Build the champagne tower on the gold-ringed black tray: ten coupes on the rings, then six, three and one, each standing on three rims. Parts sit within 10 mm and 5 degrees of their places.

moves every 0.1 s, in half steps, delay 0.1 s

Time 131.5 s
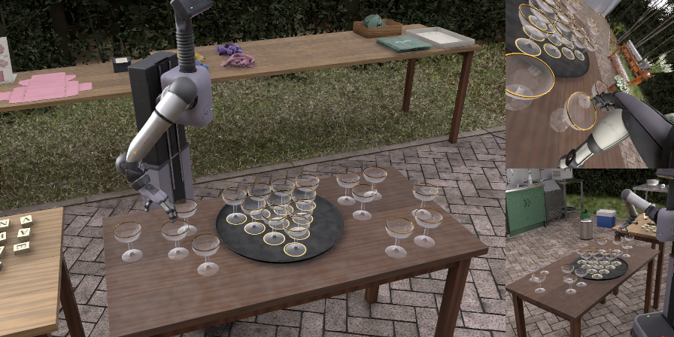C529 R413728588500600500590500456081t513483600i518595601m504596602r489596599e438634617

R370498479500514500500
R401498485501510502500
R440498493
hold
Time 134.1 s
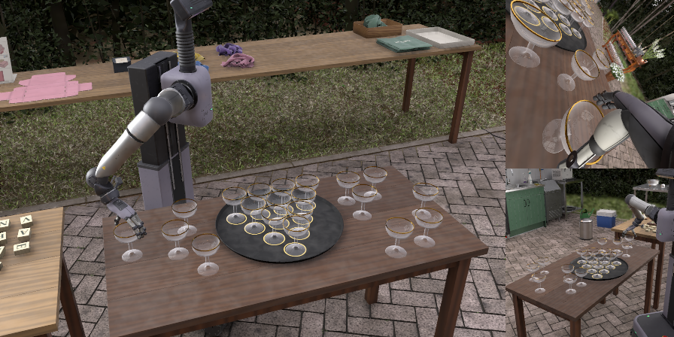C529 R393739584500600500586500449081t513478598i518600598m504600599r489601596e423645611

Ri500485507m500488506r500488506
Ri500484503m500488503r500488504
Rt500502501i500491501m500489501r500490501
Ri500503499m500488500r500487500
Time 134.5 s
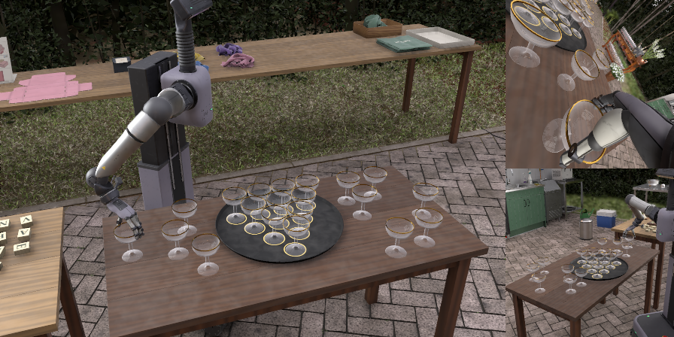C529 R393739584500600500586500449081t512487602i518585605m504586605r489587602e423645611

Rt500508502i500499501m500499500r500494500
Rt500521505i499491502m500499501
Rt500533505i499481503m500496501r501498501
Rt500533504i499482502m500492501r501495501
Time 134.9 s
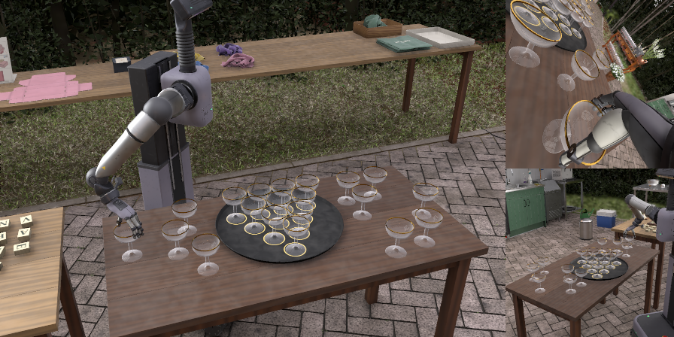C529 R393739584500600500586500449081t513489603i518584605m504586605r489582602e423645611

Rt500534503i499480501m500488500
hold
Ri499482501
Rt499534503i499484501
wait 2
R501474502
R501444502
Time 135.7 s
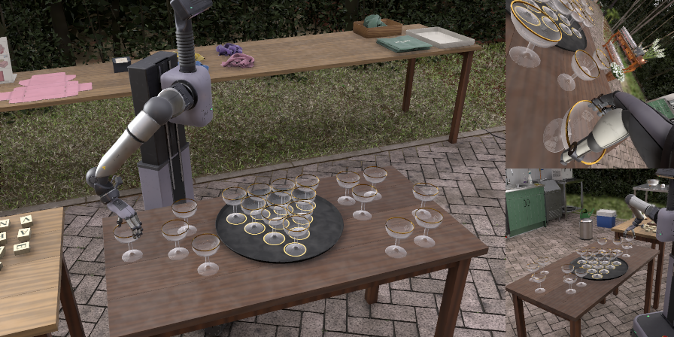C529 R393738584499600500586501449080t513490603i518581605m503585605r489582602e423645611

R501406502e534458514
R504378502e541448521
R505364504
R508366504
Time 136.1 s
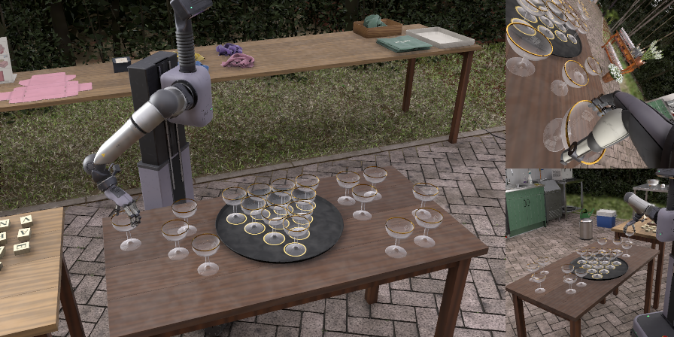C529 R393724584500600500586500449080t513490603i518581605m503585605r489582602e428640613

R523390507500498500500
R543420513502494499500
R575450523502488499500
R604472531500484500500
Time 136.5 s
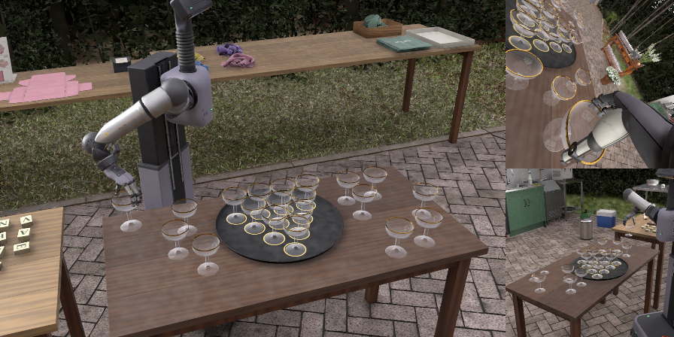C529 R399706585500600500587500451080t513490603i518581605m503585605r489582602e439631619

R628486538500478500500t498533503m501489500
R638492543500476500500
R640494544500472500500
R640494544500472500500
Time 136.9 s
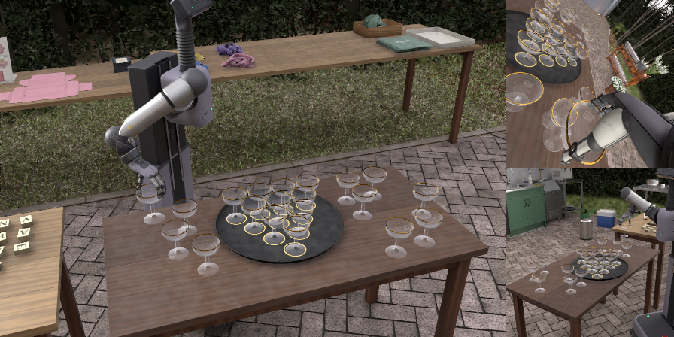C529 R420705591500600500593500462080t512490603i518581605m504585605r489582602e455627628

R640494544500470500500
R642494544502468499500
R641496546502468499500
R640496544502468499500
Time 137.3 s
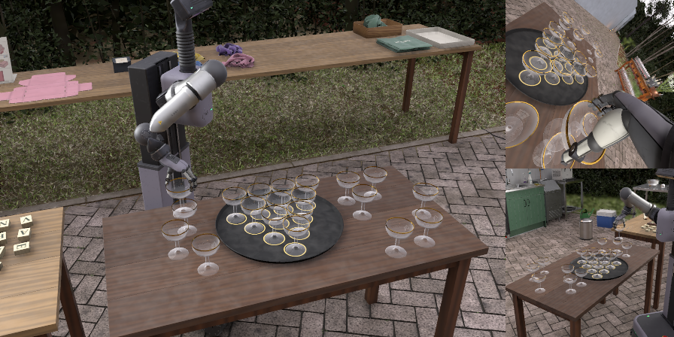C529 R443704598499600500598501479080t511490603i518581605m504585605r489582602e468625642

R640494544499468498500
R641494543499468498500
R640494544499470498500
R641494543500470500500
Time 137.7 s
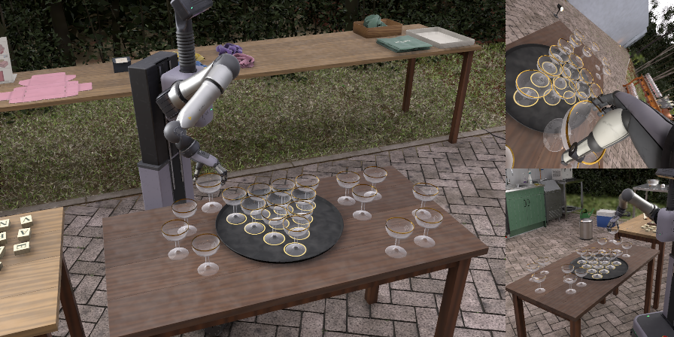C529 R466704605500600500600500497080t511490603i518581605m504585605r489582602e477625657

R640494544502472499500e522498574
R640494544502474499500e501480560
R640494544500478497500t500533503e483462543
R640494544499480498500e473458528
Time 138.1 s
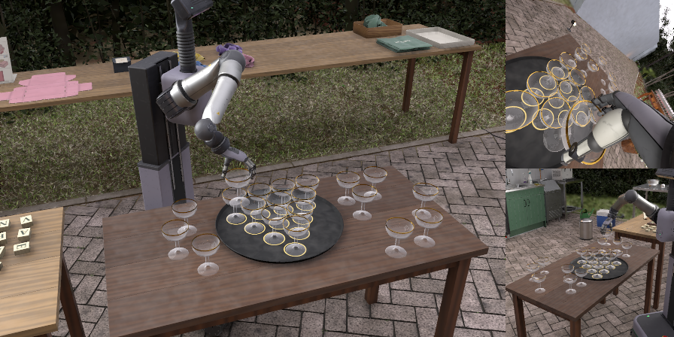C529 R489703611499600501599500512080t511490603i518581605m504585605r489582602e479623668

R640492544499482498500e471460515
R640492544499484498500e473468501
R641492543499488498500e477476490
R638490543499490498500e489490486
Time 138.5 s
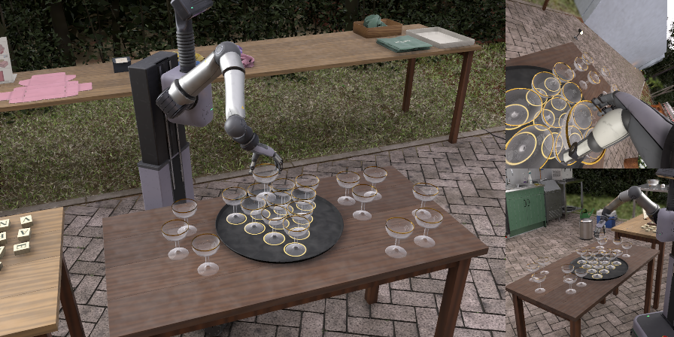C529 R512703618499600500598501521080t512490603i518581605m504585605r489582602e475618669

R626490539499492498500e497500482
R606492532499494498500e506510488
R568494523e507510492
R535496513t501533503
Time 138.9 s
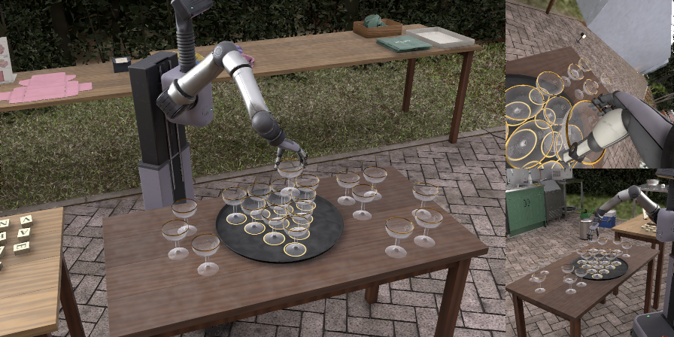C529 R530702623499600500597501525080t512490603i518581605m504585605r489582602e475618667

hold
hold
hold
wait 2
R497496502
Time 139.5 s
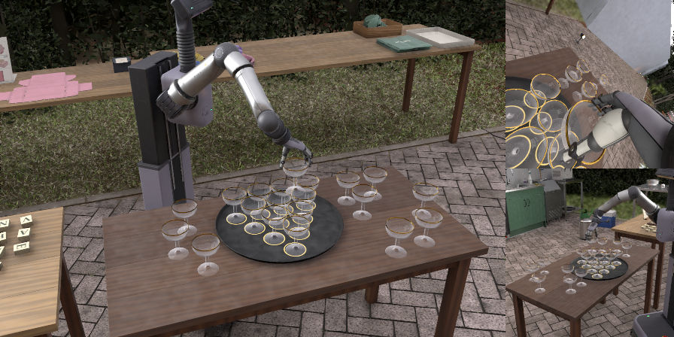C529 R532702624500600500597500525080t512490603i518581605m504585605r489582602e475619667

R496496501
hold
hold
hold
hold
